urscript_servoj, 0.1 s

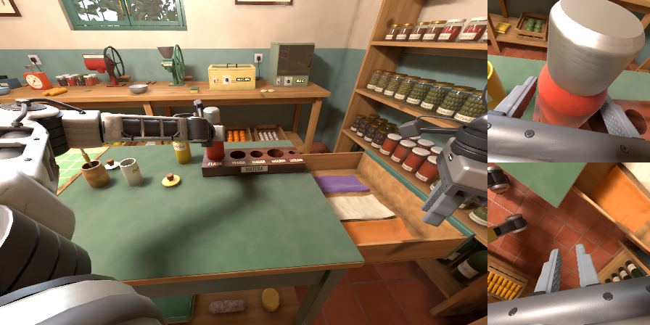R joints 114 24 -107 85 112 -87 -32, 481 -97 981, 0 -2 -100, 100 -2 0, 22. L joints 101 77 -114 103 26 -55 -94, 551 500 937, 75 46 -49, 52 -85 -1, 86. Torso joints 344. Base. Head 35 34. Camera 112 51 1235, 67 48 -57, 58 -81 0
servoj([1.9820, 0.4125, -1.8643, 1.4782, 1.9468, -1.5128, -0.5586]) # right
rq_move(204) # right
servoj([1.7579, 1.3443, -1.9839, 1.7978, 0.4470, -0.9590, -1.6436]) # left
rq_move(56) # left
set_torso([0.344])
set_base([0.000, 0.000, 0.0000])
set_head([0.6192, 0.6011])

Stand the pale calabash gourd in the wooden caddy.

servoj([1.7580, 1.3523, -1.9826, 1.8164, 0.4420, -0.9702, -1.6398]) # left
